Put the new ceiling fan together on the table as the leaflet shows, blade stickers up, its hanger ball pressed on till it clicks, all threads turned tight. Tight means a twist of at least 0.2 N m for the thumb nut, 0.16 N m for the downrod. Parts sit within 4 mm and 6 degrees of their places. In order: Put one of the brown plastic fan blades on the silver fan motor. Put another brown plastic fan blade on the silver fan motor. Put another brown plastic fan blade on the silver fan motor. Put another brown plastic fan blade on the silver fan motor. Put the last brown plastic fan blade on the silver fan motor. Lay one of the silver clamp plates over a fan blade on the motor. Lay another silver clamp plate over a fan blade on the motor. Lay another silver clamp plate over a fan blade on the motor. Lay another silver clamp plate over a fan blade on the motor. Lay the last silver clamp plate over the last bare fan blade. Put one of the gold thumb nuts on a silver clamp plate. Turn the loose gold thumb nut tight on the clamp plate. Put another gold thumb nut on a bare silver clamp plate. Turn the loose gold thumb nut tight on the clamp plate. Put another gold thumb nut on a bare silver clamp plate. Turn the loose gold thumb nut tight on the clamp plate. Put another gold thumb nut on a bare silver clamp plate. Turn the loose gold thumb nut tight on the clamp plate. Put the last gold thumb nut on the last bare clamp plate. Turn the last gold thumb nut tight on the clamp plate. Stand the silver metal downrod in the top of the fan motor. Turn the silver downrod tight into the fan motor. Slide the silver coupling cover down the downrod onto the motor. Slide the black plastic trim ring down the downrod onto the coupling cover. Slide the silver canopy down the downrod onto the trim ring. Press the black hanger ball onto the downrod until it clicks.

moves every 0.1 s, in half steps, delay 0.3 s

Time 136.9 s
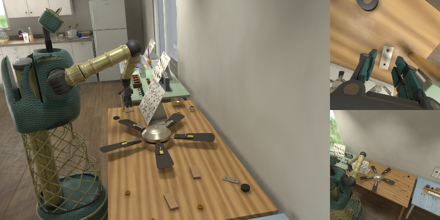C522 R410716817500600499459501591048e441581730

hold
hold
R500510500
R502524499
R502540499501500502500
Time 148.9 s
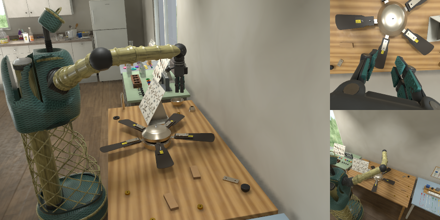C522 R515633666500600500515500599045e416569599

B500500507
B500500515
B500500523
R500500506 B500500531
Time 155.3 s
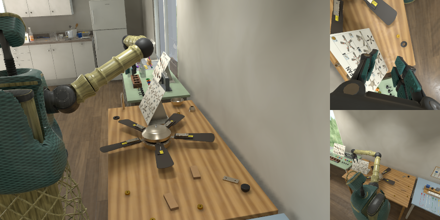C522 R427633775501600500409500542045e464569662

B501500474
R503498495 B500500465
B500500457
R501498496 B501500450
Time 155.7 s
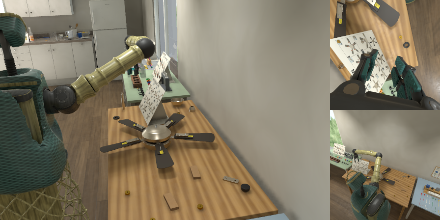C522 R434634771501600500411501545045e466569657

B500500442
R499498498 B500500436
B500500431
R499498498 B500500426
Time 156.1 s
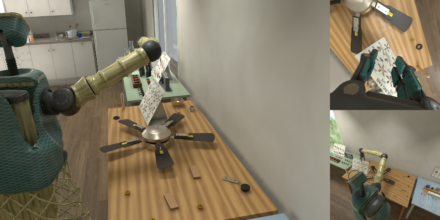C522 R460634752501600500418501557045e476569637

B500500423
B500500421
R497498499 B500500418
B500500417
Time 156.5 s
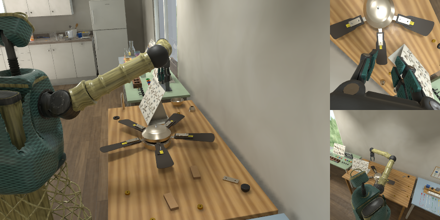C522 R495634716500600500432501573045e485569601

B500500418
B500500420
B500500422
B500500425
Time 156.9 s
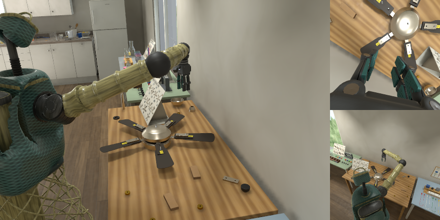C522 R524634666500600500452500588045e487569558

B500500429
B500500435
B500500441
R497498505 B500500447
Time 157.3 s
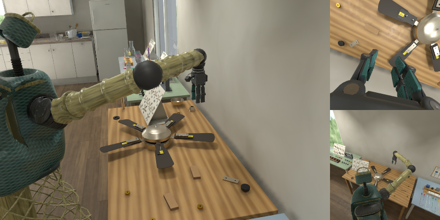C522 R539634614500600500473500596045e478569517

B500500455
B500500462
R499498504 B500500471
B500500480
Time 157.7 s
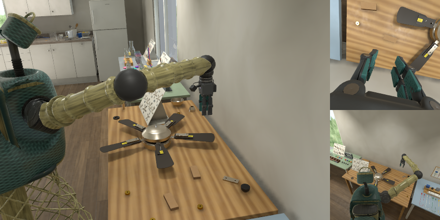C522 R543634574500600500490500600045e465569487

R499500504 B499500489
R498500507
hold
hold
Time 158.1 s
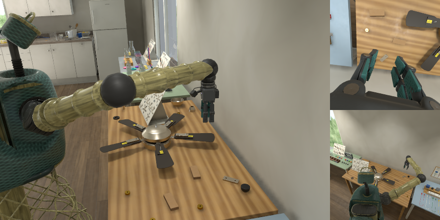C522 R542633556500600500498500600045e456569474

hold
hold
R503510503500502500500
R508526506500504500503
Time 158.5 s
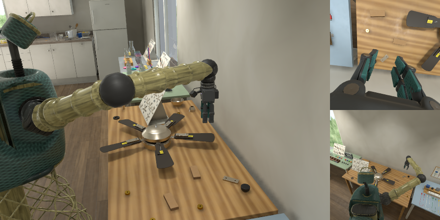C522 R542634556500600499498501600045e455569473

R519550507500510500500
R528574508500514500500
R537594511500518500500e531526532
R542608514500520500500e535532537
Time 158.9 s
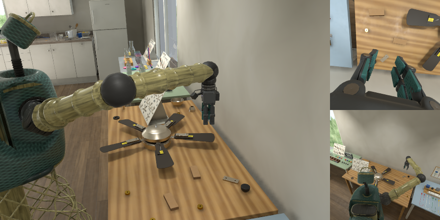C522 R543637557500600500500500600048e456569474

R543614516501520497500e536534541
R543614516501520497500e538536547
R543612516501522497500e540540553
R545614515501522497500e538544553
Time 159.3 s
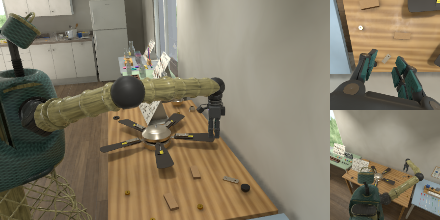C522 R552659559499600499514501599048e463574481

R544614513501522497500e538550555
R542612514501522497500e537554558
R542610514501520497500e533558557
R540604515501518497500e531562557
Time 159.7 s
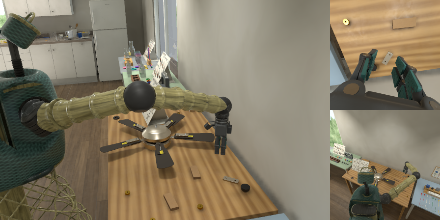C522 R562684562499600499530501595048e471582493

R533588513499516498500e524558549
R526570509499514498500
R517546507501510497500
R510526505501506497500
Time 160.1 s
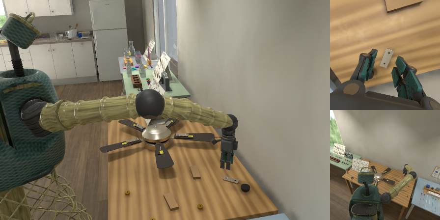C522 R571707565499600500543501590048e478595506

R503510503
hold
hold
hold
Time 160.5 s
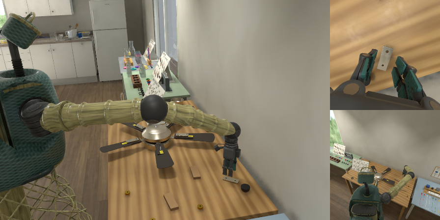C522 R574716566499600500549500587048e481603513

R500498500
R500500500
R500510500
R502522499
R504538499
R506548498
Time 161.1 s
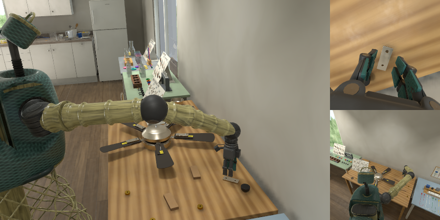C522 R574717566500600500549500587048e482603513

R502542499
R500528500
R498512501
R499502503
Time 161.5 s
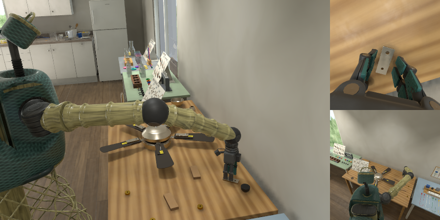C522 R575724566500600500549500587048e483608516

hold
R499498503500500500473
hold
hold
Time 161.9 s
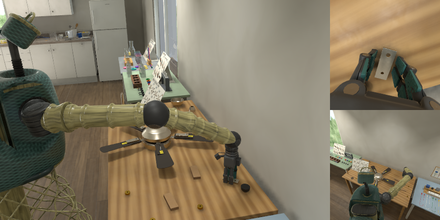C522 R575728566500600500549500587048e483611517

hold
hold
hold
hold
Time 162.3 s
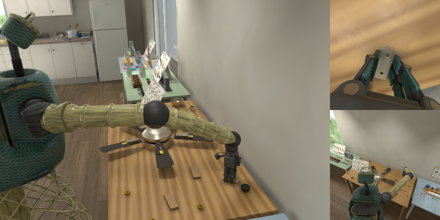C522 R575728566500600500549500587031e483611517

hold
R499496498
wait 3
R499486503
R495472504
R481454512500504500500
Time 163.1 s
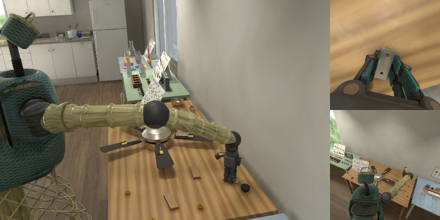C522 R575728566500600500549500587031e483611517

R462446525500510500500e490452476
R434450544500518500500e485440473
R409464558500524500500e486436483
R398470568501526502500e487434498
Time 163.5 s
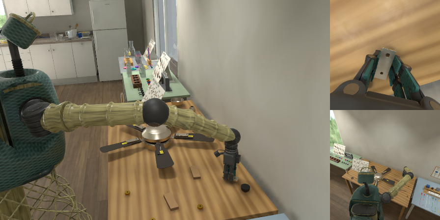C522 R574723567500600500550500587031e482606515

R394472569501526502500e486438502
R395472567499526503500e486442509
R395472567499526503500e486442517
R396472569501526502500e487442525
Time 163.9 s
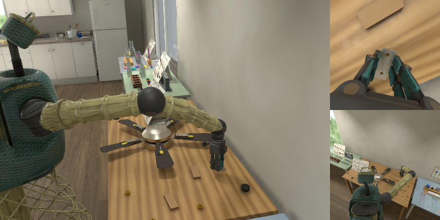C522 R557715578501600500563499577031e479592511

R396472570501526502500e487444531
R396472569501528502500e487446538
R394472571501528502500e486444548
R396472570501526502500e483446553
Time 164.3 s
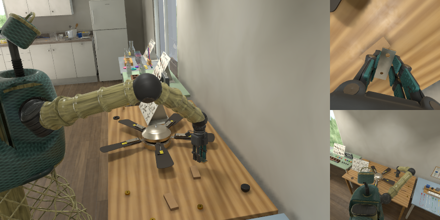C522 R534709592501600500577499564031e476579514

R398472570499526503500e481446559
R396476570501526502500e481450565
R396478569501526502500e478450570
R396488569501526502500e477456579
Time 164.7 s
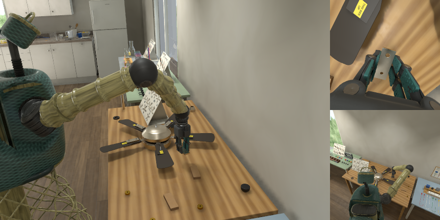C522 R512703607501600500588499547031e473567524

R403496564501524502500e477464581
R418510553501520502500e482478575
R437516541501516502500e486490563
R460518527501510502500e493498544
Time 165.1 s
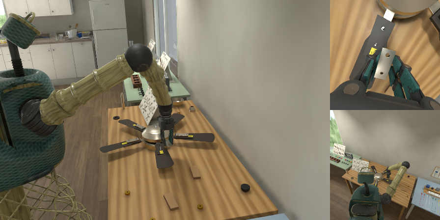C522 R490699621501600500596499529031e468556540

R476514516500506500500e498502528
R488508508e500502513
hold
hold
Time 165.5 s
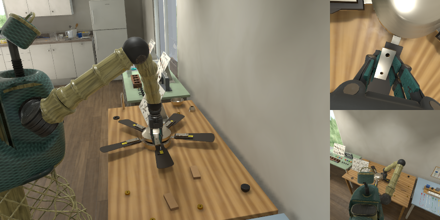C522 R476702630500600500599500517031e464552554

hold
hold
hold
R503500501
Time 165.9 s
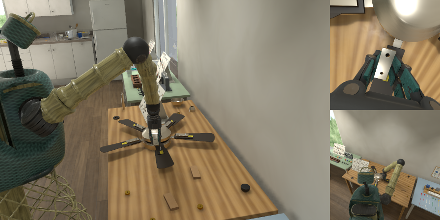C522 R475703631500600500599500515031e464552556

R502500499
hold
hold
hold
R506500500
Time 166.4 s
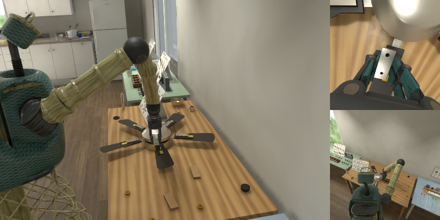C522 R475703632500600500599500515031e464553556

R516500497
R523502495500498500500
R526502496
R521506500500498500500
R511508501
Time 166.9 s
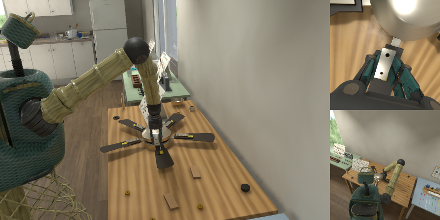C522 R477703631500600500599500516031e465553555

hold
hold
R498500501
hold
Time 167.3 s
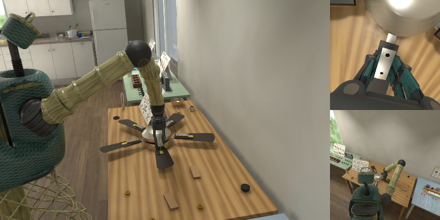C522 R481705631500600500599500517031e467556554

hold
hold
hold
R500502500
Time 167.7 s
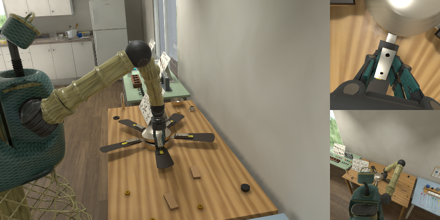C522 R481705631500600500599500517031e467556554

R500508500
R498510501500498500500
R498510501
R500510500
R500510500
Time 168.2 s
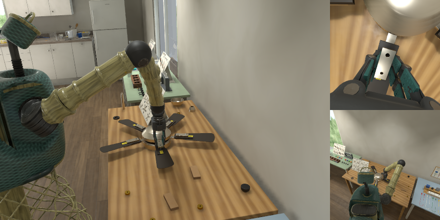C522 R481706631500600500599500517031e467556554

R500510500
R500510500
R498510501
R498510501
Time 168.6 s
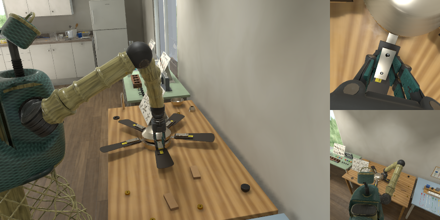C522 R481708631500600500598500518031e467558556

R497510499
R497510499
R500498500
R499498498
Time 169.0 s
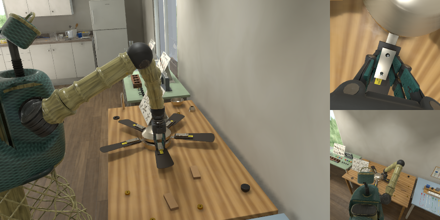C522 R481711631500600500598500518031e468559557

hold
R498500501
hold
hold
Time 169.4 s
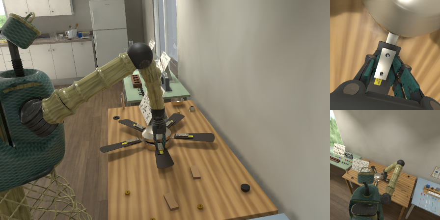C522 R481711631500600500598500518031e468559557

R497500499500500500514
hold
hold
R500498500
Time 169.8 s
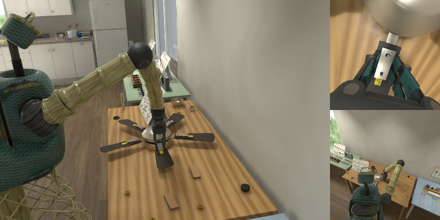C522 R481711631500600500598500518031e468559557

hold
hold
R500486500
R503472495500502500500
R508452479500508500500
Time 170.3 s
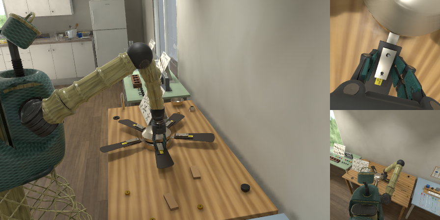C522 R481711630500600500598500518045e468559557

R518444457500514500500
R531458425501524502500e491472417
R543480396501534502500e496484407
R547500384500538500500e497492411
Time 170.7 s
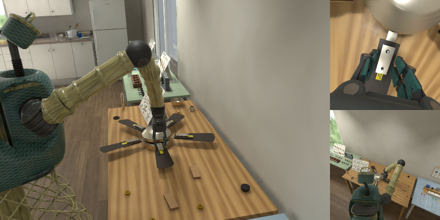C522 R482705628500600500599500515045e466555553

R549508382500538500500
R547514384498538501500
R547514384498538501500e494504427
R549514384498540501500e492506427
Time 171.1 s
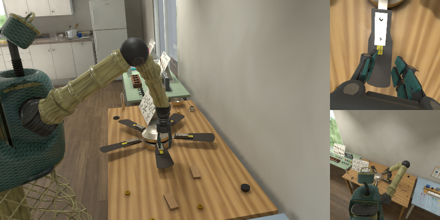C522 R490700608500600501600500492045e464550534

R549514382498540501500e491508432
R547514384497538499500e492508433
R547516384497538499500e492512435
R547520384497538499500e491516440
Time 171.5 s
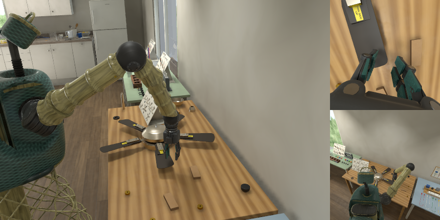C522 R501703583499600501593501464045e463552517

R547526384498538501500
R548526386500538500500
R548526386499538498500e494526447
R545524389497536499500e494528449
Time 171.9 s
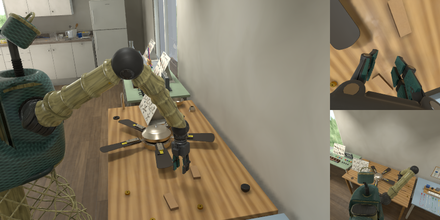C522 R511707558499600501579501439045e461555502

R542524393497534499500e496530455
R536520409497530499500e497526463
R530516428498524501500e498522473
R521510454498516501500e500514485
